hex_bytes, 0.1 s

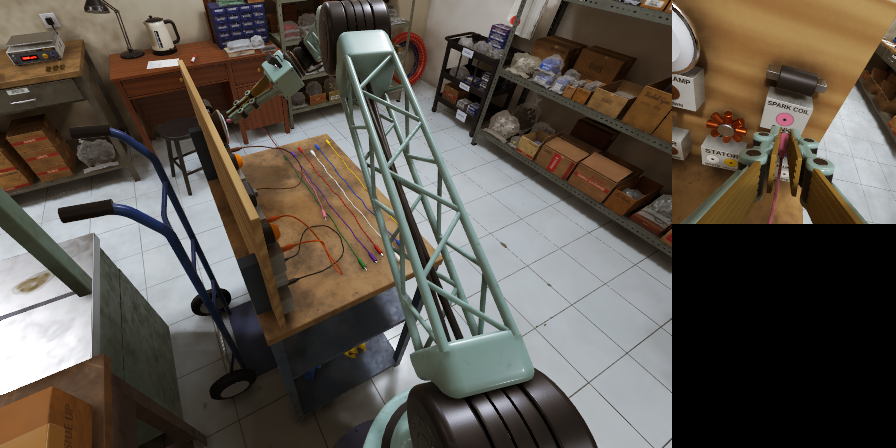R -334 509 987, -80 50 -33, -45 -14 88, 10. Camera 1585, 0 73 69, 100 0 0

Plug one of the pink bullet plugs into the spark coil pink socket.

80D80082084980A7D5FFF
